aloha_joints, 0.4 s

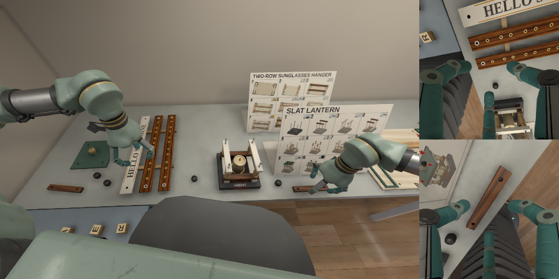R joints 83 68 -107 114 -126 83 14, 397 -372 856, -1 0 -100, -98 -19 1, 65, tips 0 -41 147, 35 20 146, -35 20 147. L joints 95 66 -93 134 -123 109 62, 352 291 999, 0 0 -100, 87 49 -1, 61, tips 0 38 147, 33 -19 147, -33 -19 146. Torso joints 400. Base. Head 8 50. Camera 101 10 1429, 63 9 -77, 14 -99 0
[1.651, 1.150, -1.622, 2.333, -2.139, 1.900, 1.083, 0.43, 0.000, 0.038, 0.147, 0.033, -0.019, 0.147, -0.033, -0.019, 0.146, 1.455, 1.189, -1.874, 1.985, -2.198, 1.441, 0.238, 0.45, 0.000, -0.041, 0.147, 0.035, 0.020, 0.146, -0.035, 0.020, 0.147, 0.400, 0.000, 0.000, 0.000, 0.142, 0.880]

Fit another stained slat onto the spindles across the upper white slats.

[1.651, 1.150, -1.622, 2.333, -2.139, 1.900, 1.083, 0.43, 0.000, 0.038, 0.146, 0.033, -0.019, 0.147, -0.033, -0.020, 0.146, 1.455, 1.187, -1.873, 1.990, -2.200, 1.444, 0.243, 0.45, 0.000, -0.040, 0.147, 0.035, 0.020, 0.146, -0.034, 0.020, 0.147, 0.400, 0.000, 0.000, 0.000, 0.142, 0.880]
